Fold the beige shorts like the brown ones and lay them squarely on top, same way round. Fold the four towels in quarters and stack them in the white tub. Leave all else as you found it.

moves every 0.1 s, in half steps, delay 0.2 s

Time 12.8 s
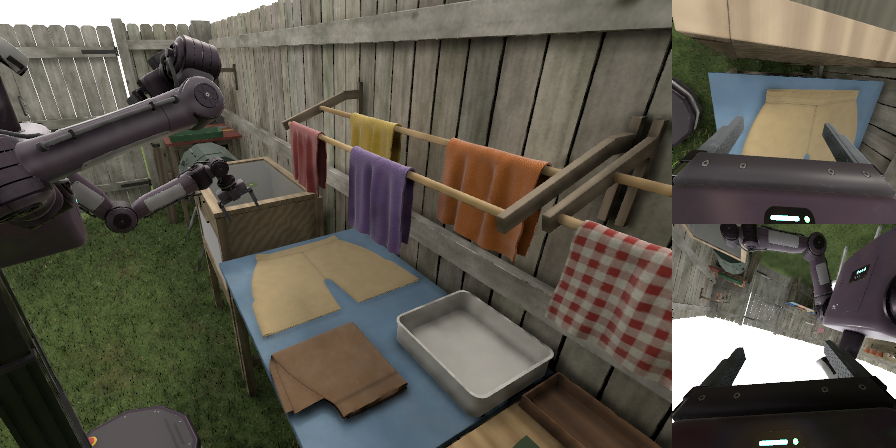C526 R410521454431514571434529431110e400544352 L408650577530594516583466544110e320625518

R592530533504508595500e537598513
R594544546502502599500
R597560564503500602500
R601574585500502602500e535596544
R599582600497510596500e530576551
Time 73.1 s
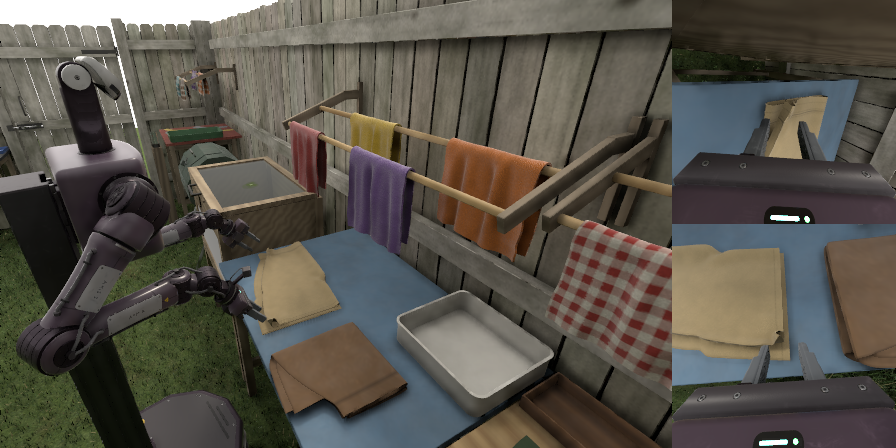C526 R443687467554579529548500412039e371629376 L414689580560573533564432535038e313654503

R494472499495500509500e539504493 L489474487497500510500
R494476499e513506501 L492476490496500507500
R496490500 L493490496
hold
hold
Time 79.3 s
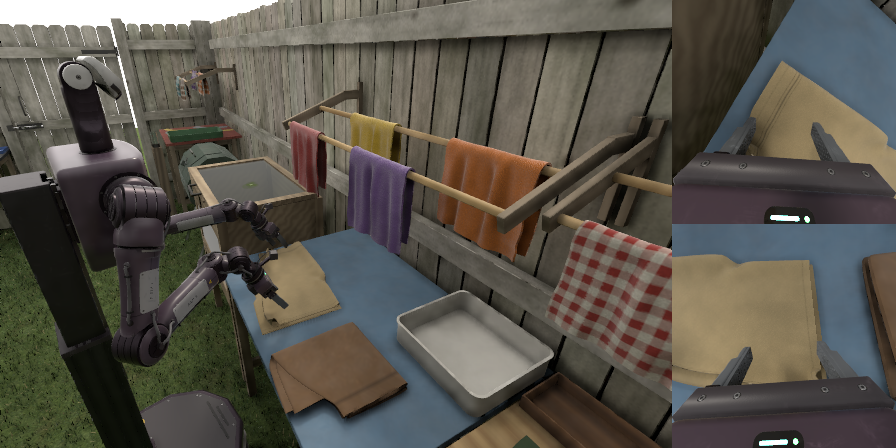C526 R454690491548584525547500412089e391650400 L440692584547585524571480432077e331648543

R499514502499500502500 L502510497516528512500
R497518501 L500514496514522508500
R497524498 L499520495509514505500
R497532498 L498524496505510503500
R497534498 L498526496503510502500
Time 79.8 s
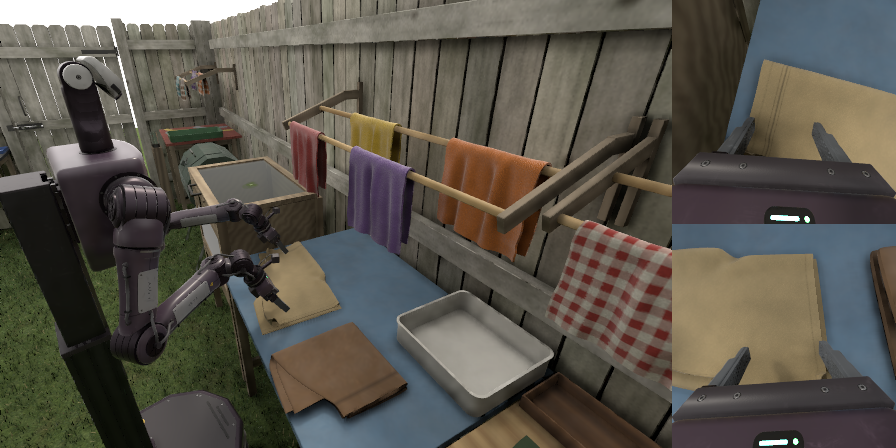C526 R454695491547585525547500412095e388650402 L441697583543587525555496417080e332646548

R496530495 L496522495505510503500
R493520496 L493516496505510503500
R491510495501500498500 L490508494
R488502493 L486502489
R481498489501500498500 L479498485
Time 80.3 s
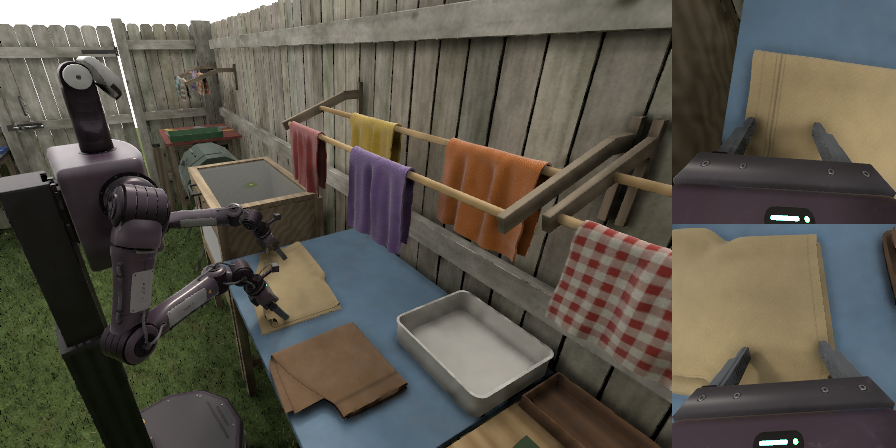C526 R453702491547584525547500412095e383649402 L440702582543587524548500412080e330645550

R474498485 L471498485
R468500483501500498500 L465498481
R466500482501500498500 L461498479
R465498481502500497500 L458500477e458500501
R464500479 L456500476e458500501
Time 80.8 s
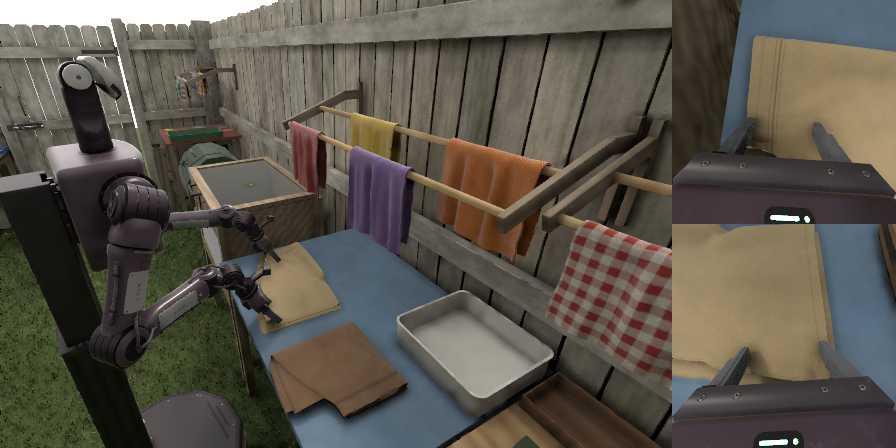C526 R446702487549584526547500412095e380647397 L432702578544587524548500412080e322647548

R466500480 L457500474
R466500482501500498500 L459500478
R470498484 L463500480
R476498486501500498500 L466500482
R483500490 L474500485
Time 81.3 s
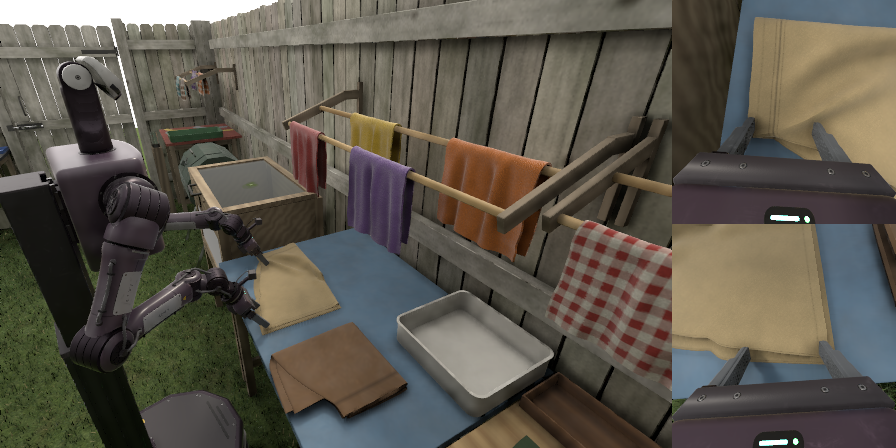C526 R437702482550582527547500412095e376642390 L421702572544587524548500412079e310646547

R488500493501500498496 L481498489500500500497
R492494498 L486494492499502502500
R496486502500500500493 L487488495498500503494
R497476505 L489480498497500505500
R496468507 L489476498499500506490
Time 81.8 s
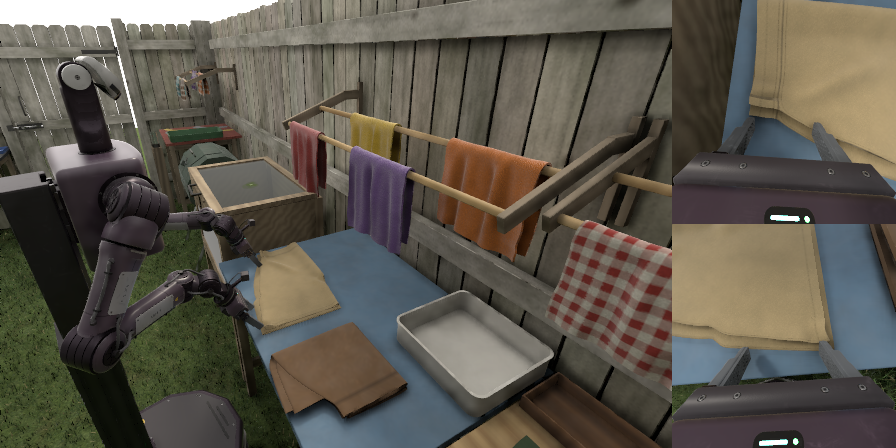C526 R434701481551582527547500412095e374641389 L416701569543587523548500412080e305646545

R492462509500500500497 L491472499499500506500
R492462509 L493470500497500505500
R495476504 L496480502
L497494501499500502500
hold
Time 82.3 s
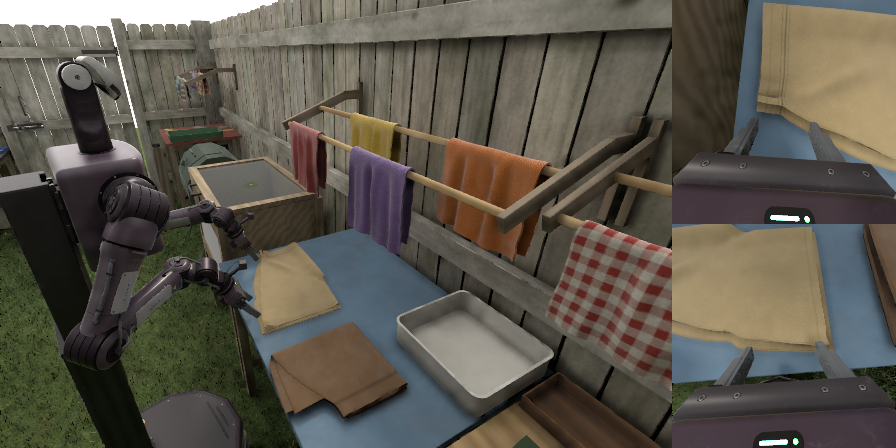C526 R433692484550582527547500412085e373643393 L414695570539590521548500412070e309649541

hold
hold
L500498496 B501500501
L500498493 B502500503
L499498490500502500500 B504499504
L499500486500504500500 B506499506
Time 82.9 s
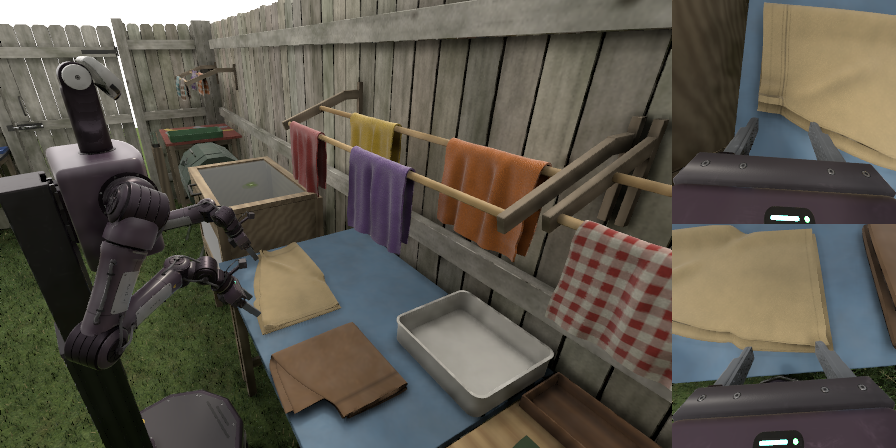C526 R433692484551582527548500412085e373643393 L414694570538590521548500412070e310649540

L501500482 B508499508
R500500500 L501500479500504500500 B509499510
L500498477500506500500 B510499511
L499498474500506500500 B511499512
L498498471500504500500 B512499514
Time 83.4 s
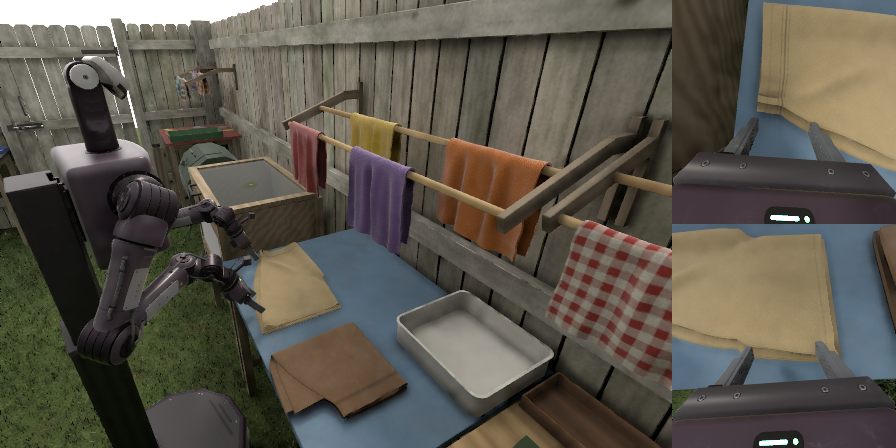C526 R436692490550582529551500414085e379643397 L414695570538590521547500412070e310649541

L500498469500506500500 B513498515
L499500467500508500500 B514498516
L500500465500508500500 B515498516
L501498463500506500500 B516499517
L501498463500506500500 B516499518
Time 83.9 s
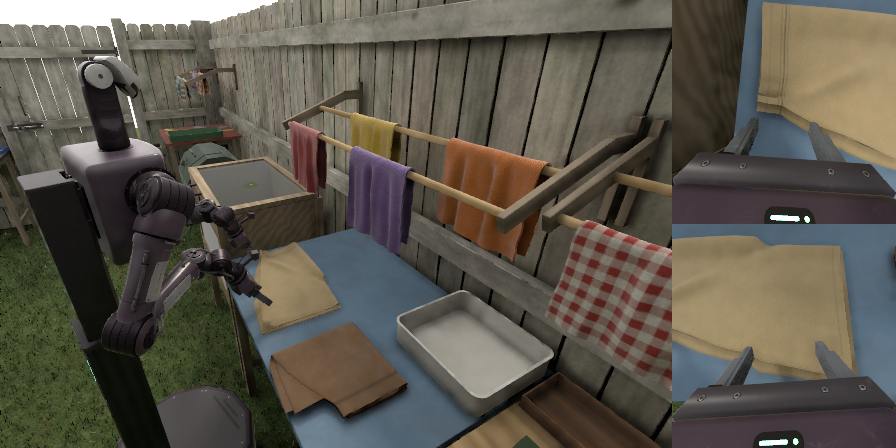C526 R440692500548582532556500417085e389643403 L414695570538590521547500412070e309649542

L498500464500508500500 B516498518
L499500462500508500500 B516498518
L500498461500506500500 B516498518
L500498465500506500500 B516498518
L499498467501508498500 B515498517
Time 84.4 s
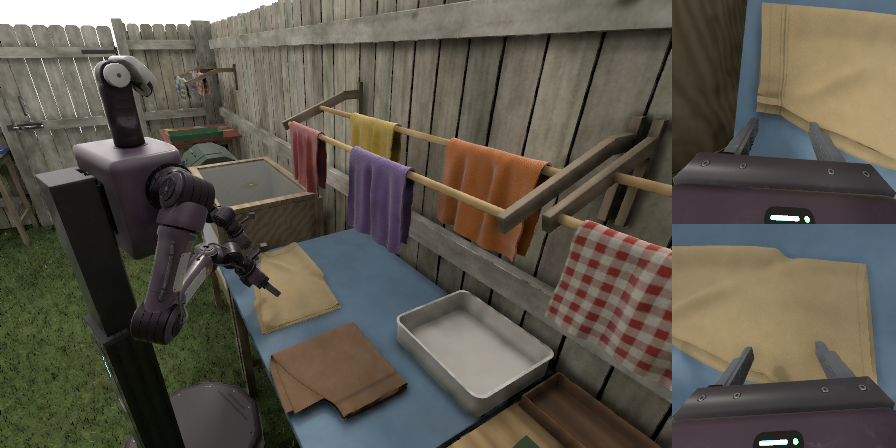C526 R444692511546582535561500421085e400643412 L414695570538590521548500412070e309649544

L499500467500508500500 B515499516
L499500467500506500500 B514499515
L500498469500506500500 B513498514
L499498474500506500500 B512498513
L502500473500504500500 B511499512
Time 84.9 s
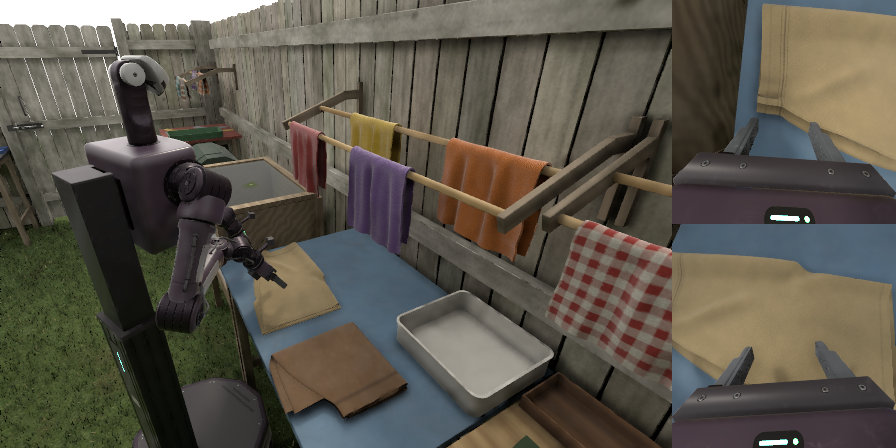C526 R447692522543582538566500425085e409643420 L415694570538590521547500412070e308648546

L500500477500504500500 B509499511
L500498481 B508499509
L499498483500504500500 B507499507
L500498488 B505500506
L501500491 B503500504
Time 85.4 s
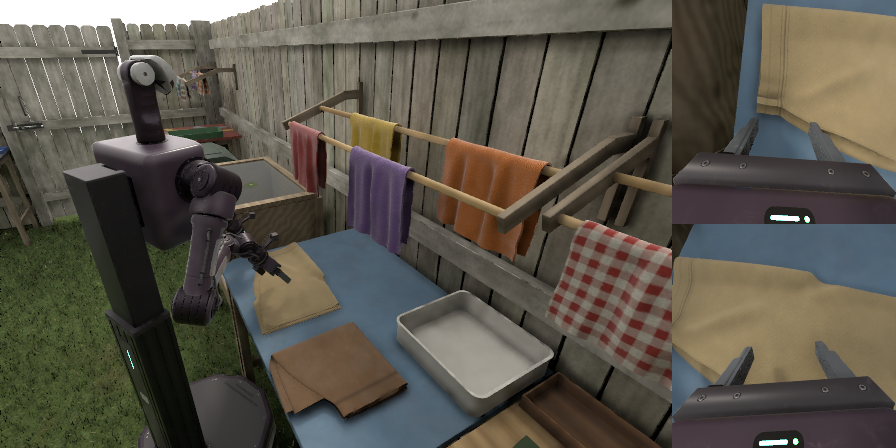C526 R449692528542582539569500427085e415643425 L415694570538590521547500412070e307648548

L499500495
hold
hold
hold
hold
